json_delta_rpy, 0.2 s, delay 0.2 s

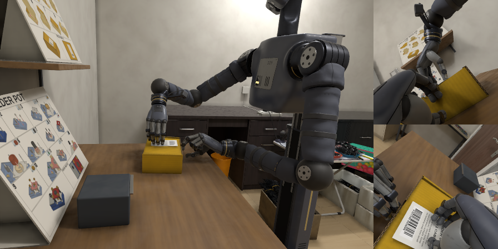R 503 -40 864, -2 2 -100, 18 98 1, 28, tips 10 26 123, 20 70 125, 4 70 125, -13 71 122, -27 73 109. L 405 -28 820, 84 -12 -53, -52 7 -85, 21, tips 16 -28 124, 24 -65 125, 7 -65 125, -10 -40 66, -21 -39 59. Base. Camera 621 858 1133, -23 -95 -22, -97 22 5

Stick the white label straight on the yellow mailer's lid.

{"right": {"position": {"x": -15.7, "y": 2.4, "z": -0.9}, "grip": 0.41, "thumb": {"thumb_x": 3.3, "thumb_y": -2.2, "thumb_z": 0.9}, "index": {"index_x": 0.7, "index_y": 1.3, "index_z": 1.0}}, "left": {"grip": 0.24}}
